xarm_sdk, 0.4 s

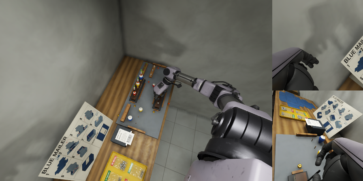R 298 -492 152, -14 6 -99, 44 90 -1, 7, tips 16 31 109, 22 63 110, 5 43 74, -11 40 66, -27 38 59. L 450 340 395, 0 0 -100, -100 0 0, 96, tips 15 12 123, 26 -105 124, 5 -106 125, -16 -106 122, -40 -102 103. Base. Head -54 60. Camera 199 -54 987, 29 -40 -87, -81 -58 0
right.set_servo_cartesian([297.7, -492.3, 152.0, -179.2, -8.9, 153.5])
right.set_gripper_position(64)
right.move_thumb(15.6, 30.7, 108.6)
right.move_index(22.3, 62.5, 110.0)
right.move_middle(5.0, 43.4, 74.0)
right.move_ring(-11.3, 40.3, 65.7)
right.move_little(-27.2, 38.1, 59.1)
left.set_servo_cartesian([449.7, 340.4, 395.5, 180.0, 0.0, -90.0])
left.set_gripper_position(850)
left.move_thumb(15.0, 12.0, 123.1)
left.move_index(25.9, -105.4, 124.4)
left.move_middle(5.0, -106.2, 125.3)
left.move_ring(-16.1, -106.3, 121.7)
left.move_little(-39.7, -102.0, 103.2)
base.move(0.0, 0.0, 0.0)
head.move(-54.3, 60.3)

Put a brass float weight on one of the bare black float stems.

right.set_servo_cartesian([294.5, -485.3, 179.5, -179.5, -8.6, 156.1])
right.set_gripper_position(116)
right.move_thumb(15.6, 27.7, 108.6)
right.move_index(23.1, 66.5, 110.0)
right.move_middle(5.0, 43.5, 73.6)
right.move_ring(-11.4, 40.4, 65.4)
right.move_little(-27.2, 38.1, 59.2)
left.set_servo_cartesian([449.5, 340.0, 395.6, 180.0, 0.0, -90.0])
left.move_thumb(15.0, 11.9, 123.1)
base.move(0.0, -0.1, 0.0)
